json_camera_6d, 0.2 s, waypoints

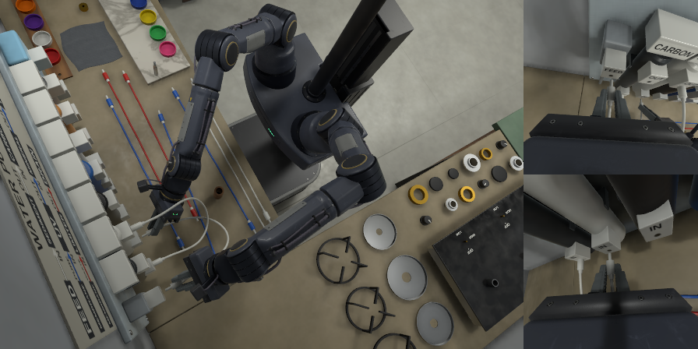R -310 155 1087, -48 79 39, -51 -61 60, 14. L -195 257 899, -75 37 55, -45 -89 -1, 13. Base. Camera 2087, 18 -27 -94
{"right": {"position": [-0.310, 0.155, 1.087], "rotation": [-0.712, -0.090, -0.696, -0.515, -0.608, 0.605], "gripper": 0.014}, "left": {"position": [-0.195, 0.257, 0.899], "rotation": [-0.489, 0.252, -0.835, -0.446, -0.895, -0.008], "gripper": 0.013}, "base": [0.000, 0.000, 0.000]}

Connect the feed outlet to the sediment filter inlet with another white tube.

{"right": {"position": [-0.323, 0.161, 1.082], "rotation": [-0.711, -0.091, -0.697, -0.516, -0.607, 0.605], "gripper": 0.000}, "left": {"position": [-0.208, 0.264, 0.893], "rotation": [-0.488, 0.247, -0.837, -0.437, -0.899, -0.011], "gripper": 0.000}, "base": [0.000, 0.000, 0.000]}
